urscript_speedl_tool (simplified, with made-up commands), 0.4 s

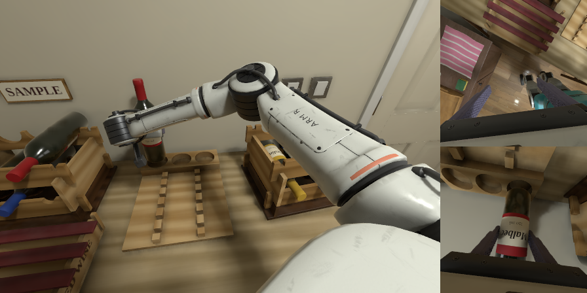R -251 336 587, -12 50 86, -99 0 -15, 75. L -390 152 -110, 0 100 0, 73 0 68, 128. Base. Head -43 34. Camera 511, 0 56 83, 100 0 0

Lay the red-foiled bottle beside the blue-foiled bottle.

right: speedl(in_tool([0.000, 0.001, -0.002, 0.00, 0.00, 0.00]), a=5)
right: rq_move(127)
left: speedl(in_tool([0.000, 0.000, 0.000, 0.00, 0.00, 0.00]), a=5)
left: rq_move(0)
set_base([0.000, 0.000, 0.000])
set_head([0.00, 0.00])
